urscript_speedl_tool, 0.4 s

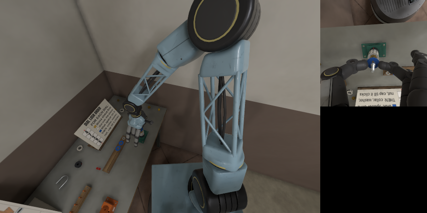R -133 717 403, 1 100 1, -42 1 -91, 24, tips 0 -26 158, 30 104 171, 0 21 160, -30 104 172. Base. Camera 819, 0 76 65, 100 0 0

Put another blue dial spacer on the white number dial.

speedl(in_tool([0.000, 0.002, 0.053, 0.00, 0.00, 0.00]), a=5)
rq_move(240)
set_thumb([0.000, 0.003, 0.001])
set_index([0.000, -0.010, 0.004])
set_middle([0.000, -0.004, -0.002])
set_ring([0.000, -0.004, 0.003])
set_base([0.000, 0.000, 0.000])
